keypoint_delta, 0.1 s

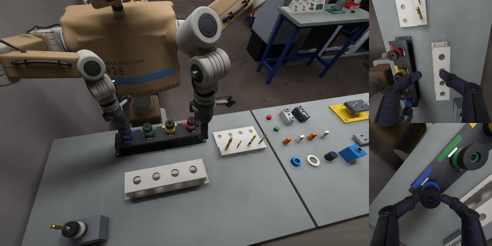R -249 583 388, 0 100 0, 79 0 -61, 36, tips 0 -26 146, 0 26 146. L 57 447 301, 0 100 0, 17 0 -99, 33, tips 0 25 146, 0 -25 147. Base. Camera 738, 2 81 59, 100 -2 0

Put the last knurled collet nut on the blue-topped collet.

R501500501509500491487500508t500501500i500498499 L500500500501500496500500505t500501500i500499500 B500500500
